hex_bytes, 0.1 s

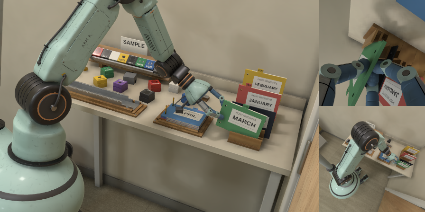R 257 613 1047, 76 54 -35, 42 0 91, 0, tips 0 -12 146, 5 4 145, -5 4 144. Base. Camera 698, 4 49 87, 100 -7 0

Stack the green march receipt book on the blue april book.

8478036C7800800800CE6800800800800800800800800800800800800
